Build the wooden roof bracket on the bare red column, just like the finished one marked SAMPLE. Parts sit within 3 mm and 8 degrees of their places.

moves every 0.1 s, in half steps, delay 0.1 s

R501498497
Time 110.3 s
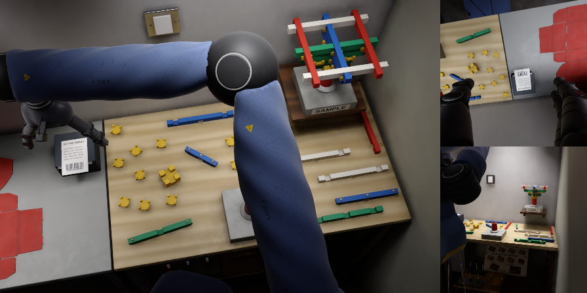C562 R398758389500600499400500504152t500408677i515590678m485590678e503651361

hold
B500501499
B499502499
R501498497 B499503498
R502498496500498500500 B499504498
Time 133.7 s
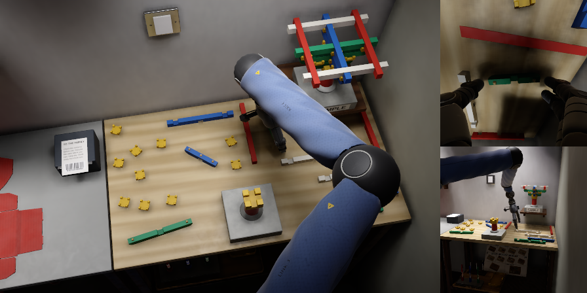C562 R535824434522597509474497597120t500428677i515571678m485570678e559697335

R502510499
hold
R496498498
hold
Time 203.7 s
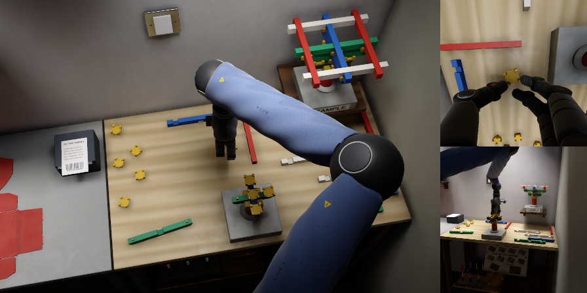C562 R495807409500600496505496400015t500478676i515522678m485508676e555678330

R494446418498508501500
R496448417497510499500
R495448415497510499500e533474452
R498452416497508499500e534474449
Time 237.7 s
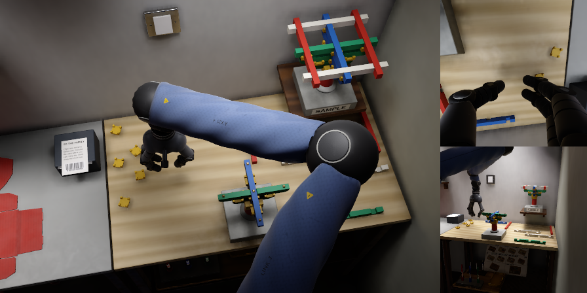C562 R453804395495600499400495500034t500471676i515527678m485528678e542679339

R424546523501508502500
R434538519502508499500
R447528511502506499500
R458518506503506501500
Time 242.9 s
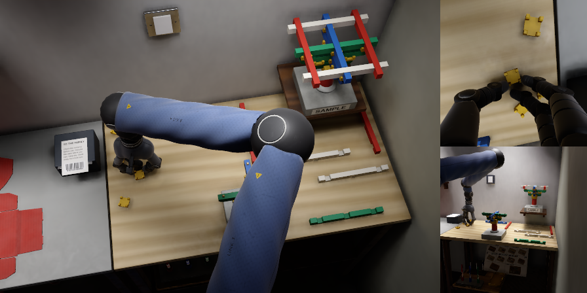C562 R431826402495600500401495511011t500479676i515524678m485503676e522696354

R523454492
R548450486e546468472
R566444481500502500500e559460462
R576440477
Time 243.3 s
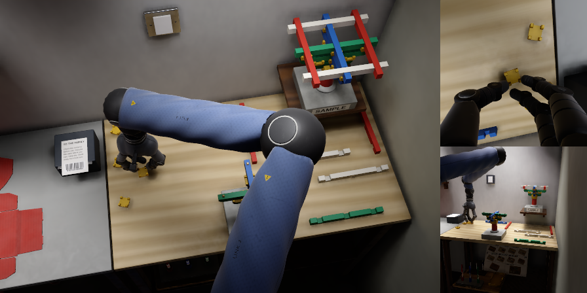C562 R436818401495600501401495511011t500480676i515524678m485502676e528690350

R575440473
R575438473499502498500
R574440471e563464447
R576440470e563464442
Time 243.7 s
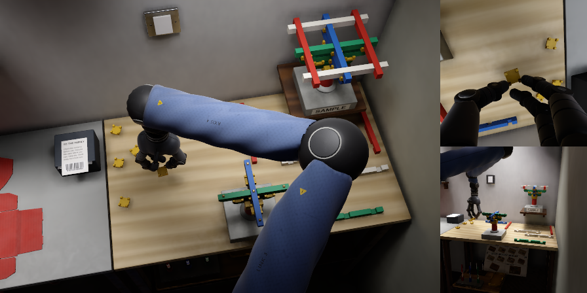C562 R453805395495600501401495512011t500479676i515524678m485502676e543681339

R579442468e563468440
R580444469497502499500e562472438
R581444474e560474437
R581448474499502498500e557478437
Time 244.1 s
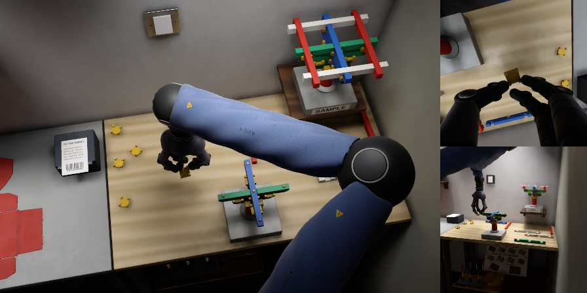C562 R470793389495600501401495513011t500479676i515524678m485502676e558673325

R583448474e555480433
R585450476e552482433
R586456478e550488437
R590462480499502498500e548492438
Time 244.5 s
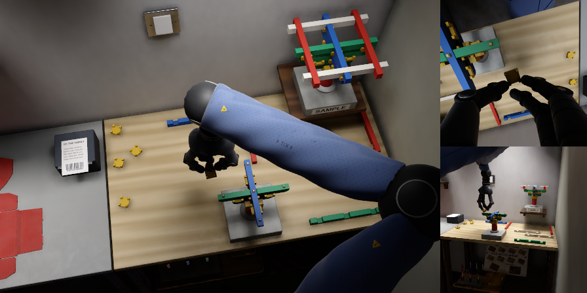C562 R489782383495600501401495514011t500479676i515524678m485502676e570668310

R593468482e544490436
R596474483499502498500e530472433
R596484483e526476438
R593492482499502498500e532498446
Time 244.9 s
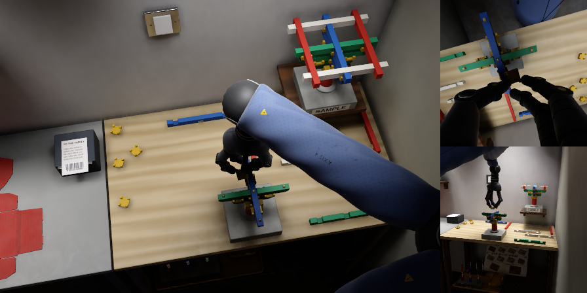C562 R510776379495600501401495515011t500479676i515524678m485502676e579664295

R583504484
R570510486
R551512486499502496500
R533510488
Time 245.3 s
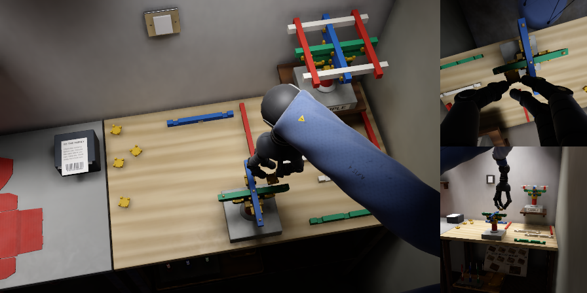C562 R528777376494600500401494516011t500479676i515524678m485502676e587666284

R519506492
R511504495500502500500
hold
hold
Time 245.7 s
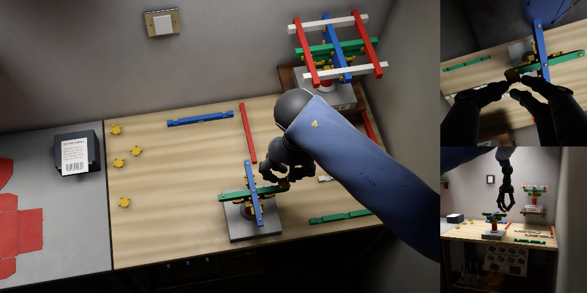C562 R534779374496600500402496517011t500479676i515524678m485502676e589668281

R496496498499500498500
hold
hold
hold
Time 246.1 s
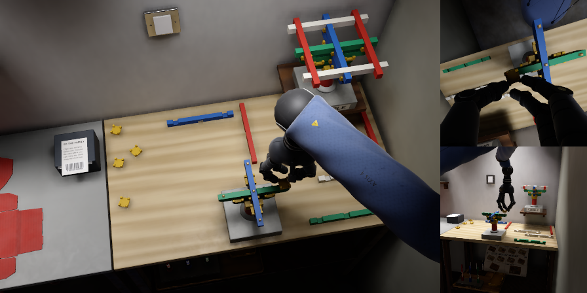C562 R534779374496600500402496518011t500479676i515524678m485502676e589668281

hold
R497498499
hold
Rt500503500i500493498
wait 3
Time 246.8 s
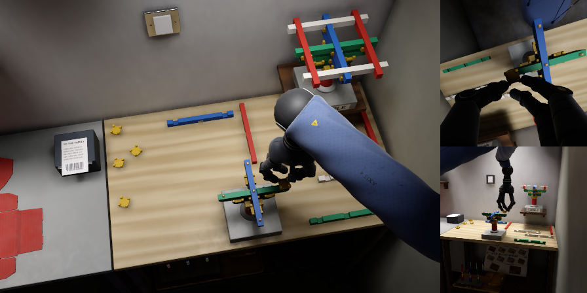C562 R534779374496600500402496518011t500479677i515523678m485502676e589668281

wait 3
R499498498500502500500e500500500
R499502498500506500500
R499504498499506498500
R499506498499504498500
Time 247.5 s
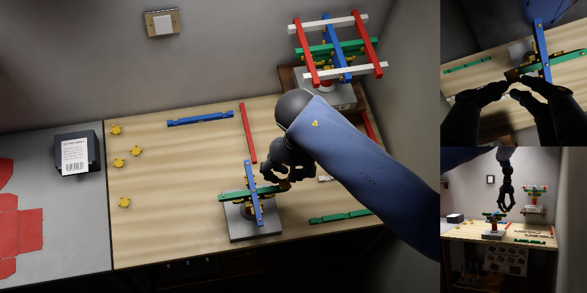C562 R534779374496600500402496520011t500479677i515523678m485502676e589667281

R497506499
R497504499
R497502499
hold
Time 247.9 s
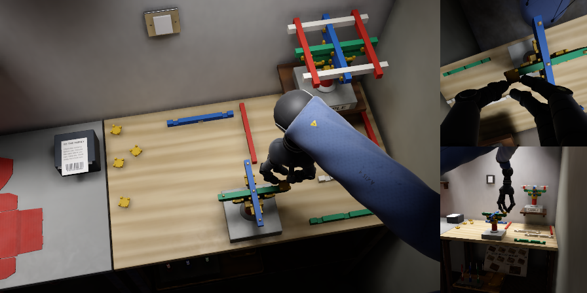C562 R534781374497600499402497521011t500479677i515523678m485502676e589668282

hold
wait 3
R496496498
hold
hold
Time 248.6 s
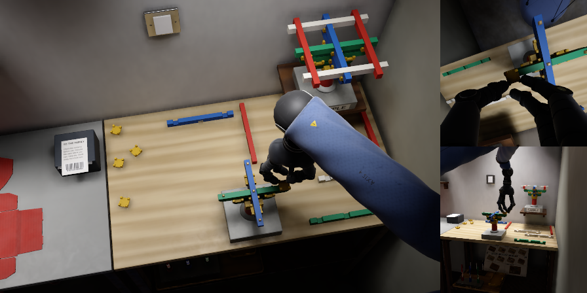C562 R534781374497600499402497521011t500479677i515523678m485502676e589668282

R497496499
hold
hold
hold
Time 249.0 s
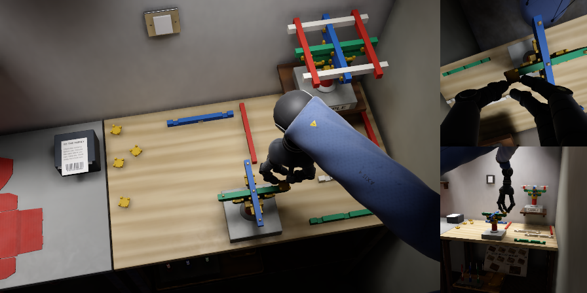C562 R534781374497600499402497521011t500479677i515523678m485502676e589668282

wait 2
Rt500502499i500497499
Rt500499500i500499500
Rt500498500i500502500m500502500
Rt500497500i500503500m500503500
Rt500496500i500504500m500505500
Rt500493500i500508500m500513501
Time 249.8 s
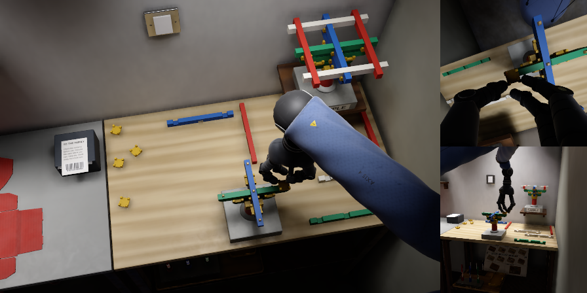C562 R534781374497600499402497521015t500477677i515525678m485504676e589668282

Rm500521502
Rt500497500i500503500m500519502
Ri500498500m500513501
Rt500501499i500496500m500506500
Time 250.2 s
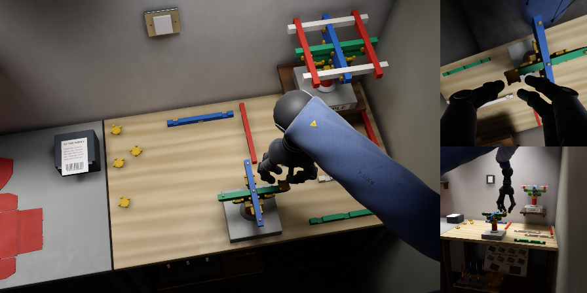C562 R534781374497600499402497521034t500470677i515531678m485521678e589668282

R497488499
R497474499
R482464502500502500500m500501500
R454466506500504500500e481482515
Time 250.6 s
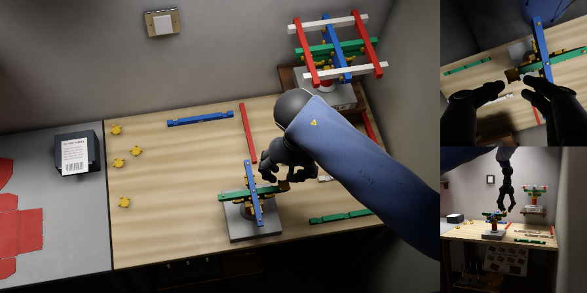C562 R534780374497600499402497521034t500471676i515528678m485527678e589667282

R424476511500506500500e471480533
R403486513500506500500e466486546
R395498511501506502500e464494552
R393510508501506502500e464502555
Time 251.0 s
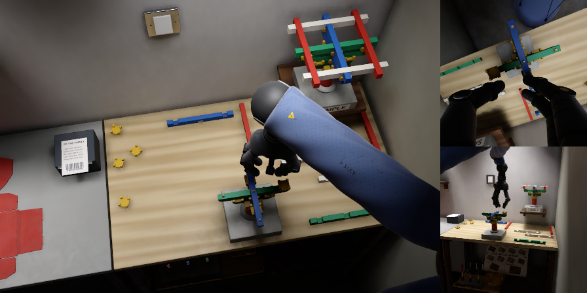C562 R520774377497600500403497525034t500471676i515528678m485527678e582663289

R397520503501506502500e464508559
R397528503501506502500e463512560
R400534501501506502500e464516562
R402538499501506502500e462522563
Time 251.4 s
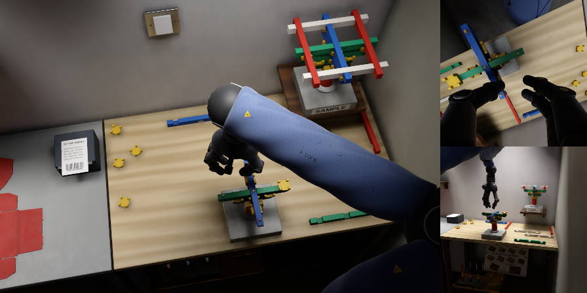C562 R498778378497600500405497530034t500471676i515528678m485527678e573662301

R403540501501506502500e459522562
R403544498501506502500e455524563
R405544497501506502500e455528563
R405544497501506502500e450530563
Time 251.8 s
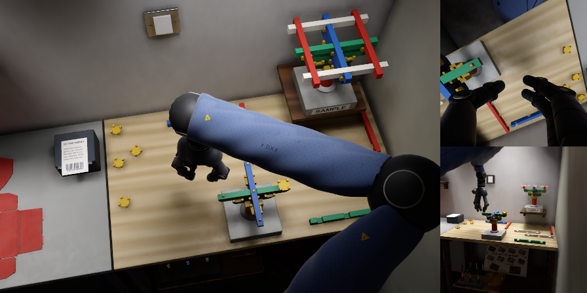C562 R478788379497600501406497534034t500471676i515528678m485527678e562666316

R405548497501506502500e446532564
R405550497501506502500e443534563
R405548500501506502500e440536563
R407548501501506502500e437538560
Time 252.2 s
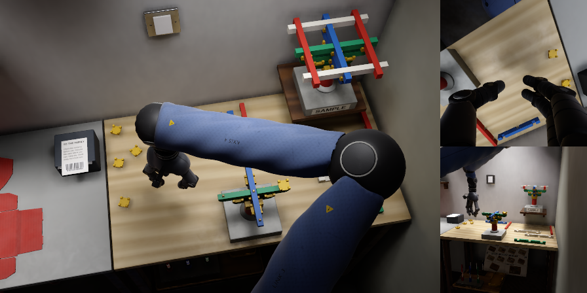C562 R458798379496600501408496538034t500471676i515528678m485527678e549671330

R407548501501506502500e434540557
R410548501501506502500e434540553
R416546500501506502500e436540549
R428538499501506502500e447536539
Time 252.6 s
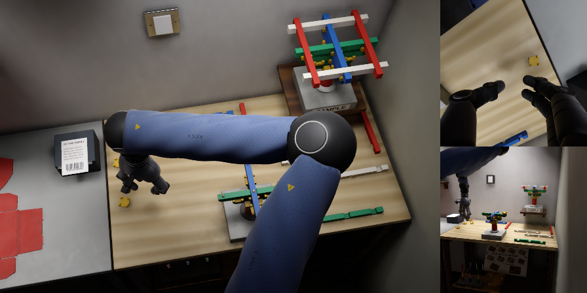C562 R438809379496600501410496543034t500471676i515528678m485527678e534679343

R441530500501506502500e458530530
R455522501503506501500
R469514501503506501500
R481508500501506502500
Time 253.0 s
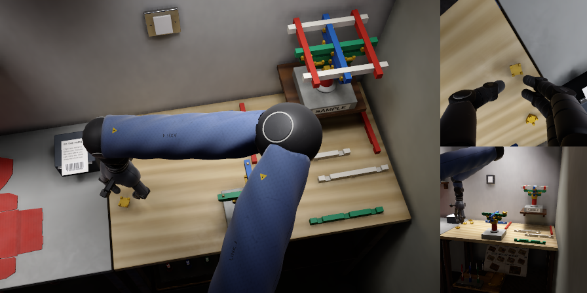C562 R425817380496600502412496547034t500471676i515528678m485527678e523684350

R490502499501506502500
hold
hold
hold
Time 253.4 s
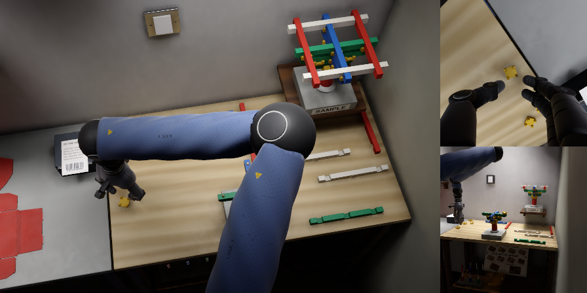C562 R423818380495600503414495550034t500471676i515528678m485527678e521686351

hold
hold
hold
hold
hold
R499500498
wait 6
R499510498
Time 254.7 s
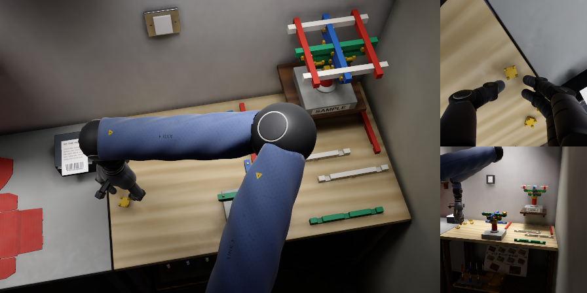C562 R423818380495600503414495550034t500471676i515528678m485527678e522686351

R501522497499498498500
R501530497
R499532498
R499524498
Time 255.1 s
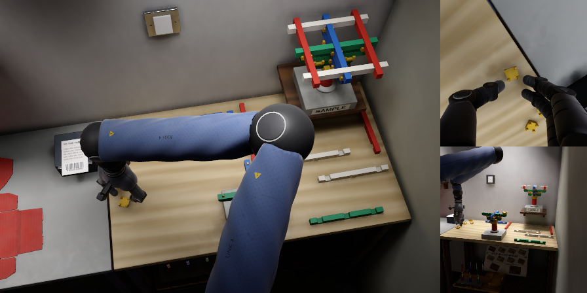C562 R423822380496600502413495549034t500471676i515528678m485527678e521689353

R497512499
R496504498
hold
hold
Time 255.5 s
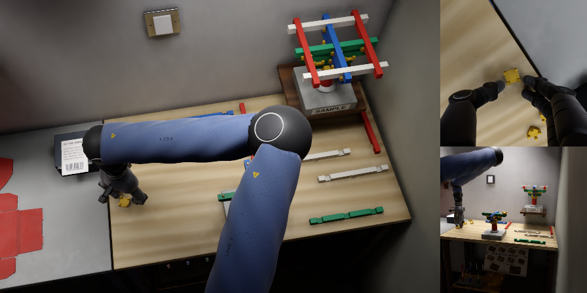C562 R423826380496600502413495549034t500471676i515528678m485527678e521692354

hold
Rt500504500i500495500m500495500
hold
Rt500504500i500494500m500495500
Rt500504500i500494500m500495500
Rt500504500i500494500m500495500
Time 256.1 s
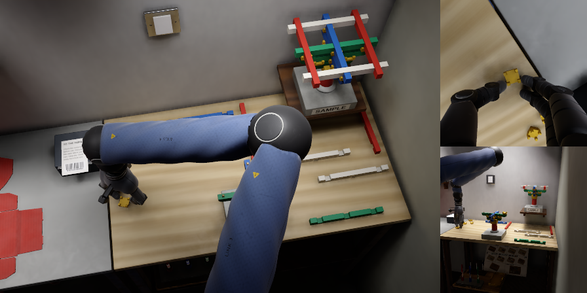C562 R423826380496600502413495549026t500475676i515523678m485523678e521692354

Rt500499500i500499500m500495500
Rt500499500m500495500
Rm500495500
Rm500495500
